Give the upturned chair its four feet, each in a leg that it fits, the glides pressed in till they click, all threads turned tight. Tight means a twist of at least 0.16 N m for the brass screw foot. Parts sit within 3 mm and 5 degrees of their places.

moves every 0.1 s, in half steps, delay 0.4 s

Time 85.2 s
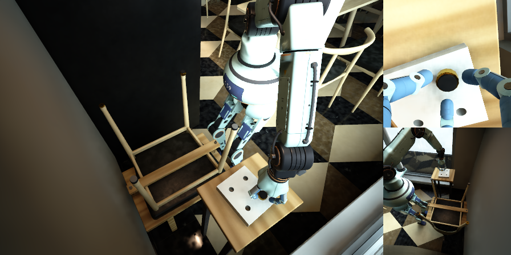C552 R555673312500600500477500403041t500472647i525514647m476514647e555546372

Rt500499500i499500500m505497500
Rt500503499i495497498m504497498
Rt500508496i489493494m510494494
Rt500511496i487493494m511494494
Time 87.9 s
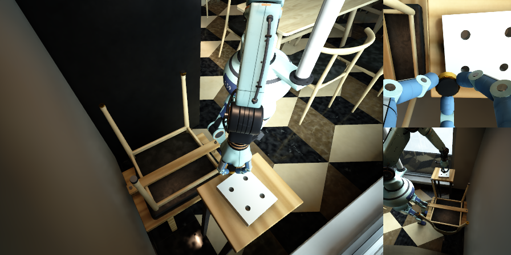C552 R525656331501600500508500400026t500479646i519511646m483510646e541530387

R387486567502456502500
R387486565502456502500
R387486565502456502500
R385486567500456502500
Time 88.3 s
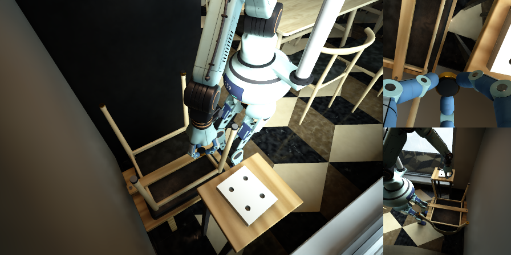C552 R500652345501600499536499407025t500479646i519511646m483510646e530526397

R387486569500458500500
R385488569502458502500
R385490567502456502500
R389490565502458502500
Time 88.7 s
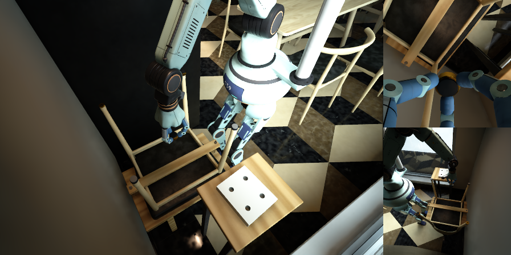C552 R476649360501600500564499423025t500479646i519511646m483510646e519525405

R385490569500460502500
R385492569500462502500
R385494569502464502500
R387496567502466502500
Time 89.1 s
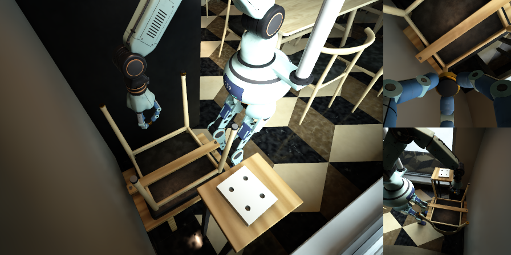C552 R451646375501600500585499447025t500479646i519511646m483510646e509529412

R389496565500468502500
R397498560500472502500
R408502555500476502500
R425506545500482502500
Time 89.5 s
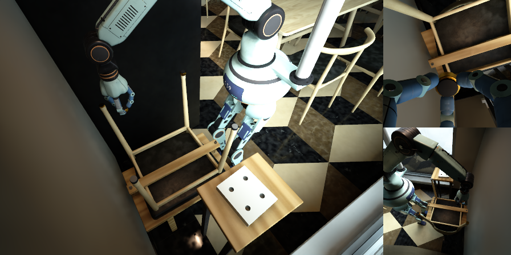C552 R426645390501600500596499473025t500479646i519511646m483510646e497537419

R438508536502488502500
R457512524
R472514515
R487508507
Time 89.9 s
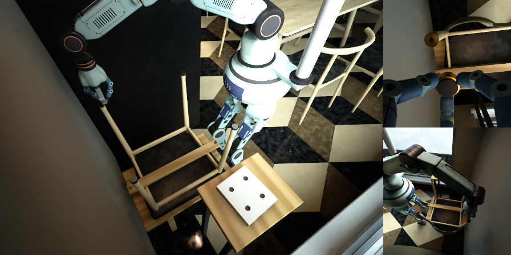C552 R405645403501600499600499492025t500479646i519511646m483510646e485551425

R496502502
hold
hold
R500502500
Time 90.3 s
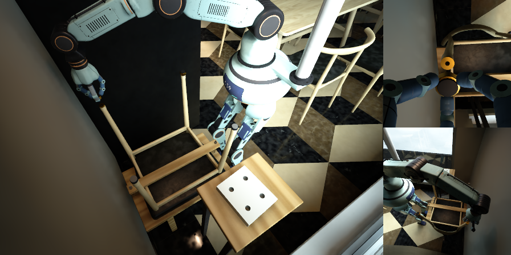C552 R397647407500600500600500496025t500479646i519511646m483510646e479563428

R500506502
R500510504
R500512504
R500512504
R500510504
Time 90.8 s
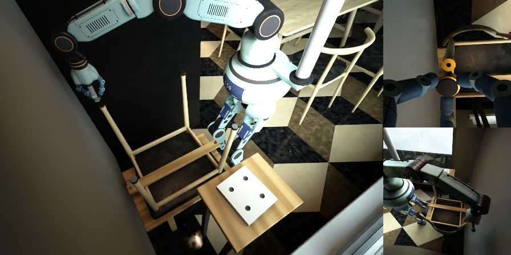C552 R396647408500600500600500496025t500479646i519511646m483510646e479564428

R500510502
R500510502
R500510502
R500510502
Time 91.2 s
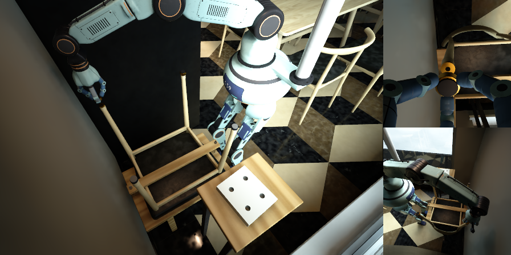C552 R396650408500600500600500496025t500479646i519511646m483510646e478565428

R500512500
R500512500
R500510500
R500510500
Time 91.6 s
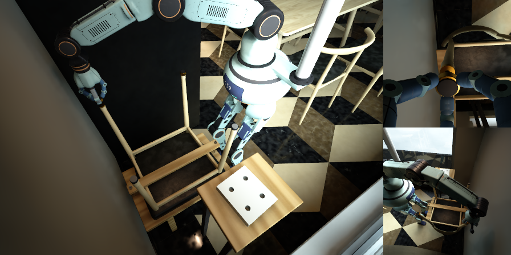C552 R396652409500600500600500496025t500479646i519511646m483510646e478566428

R500512500
R500512500
R500510500
R500510500
